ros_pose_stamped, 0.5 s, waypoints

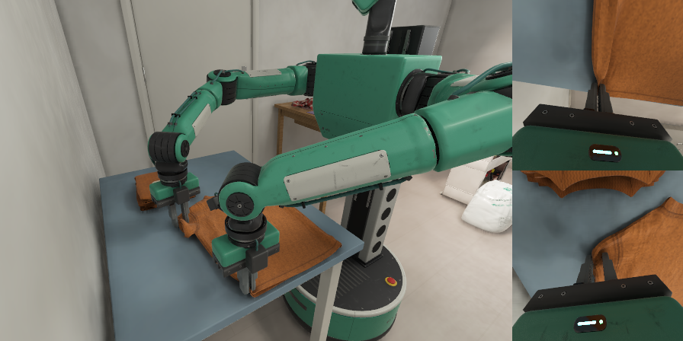R 730 -8 14, 0 0 -100, -99 -14 0, 19. L 682 271 25, -1 1 -100, -100 0 1, 3. Base. Camera 845 564 433, -47 -76 -44, -85 52 0
right_pose: {position: {x: 0.7303, y: -0.0079, z: 0.0142}, orientation: {x: -0.756, y: 0.655, z: -0.001, w: 0.001}}
right_gripper: {position: 0.0188}
left_pose: {position: {x: 0.6819, y: 0.2705, z: 0.0247}, orientation: {x: -0.708, y: 0.707, z: 0.005, w: 0.001}}
left_gripper: {position: 0.0034}
base: {forward: 0.0000, left: 0.0000, turn_left: 0.000}

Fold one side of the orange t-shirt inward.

right_pose: {position: {x: 0.7233, y: -0.0093, z: 0.0112}, orientation: {x: -0.756, y: 0.654, z: -0.001, w: 0.000}}
right_gripper: {position: 0.0036}
left_pose: {position: {x: 0.6822, y: 0.2705, z: 0.0243}, orientation: {x: -0.707, y: 0.707, z: 0.005, w: 0.001}}
left_gripper: {position: 0.0036}
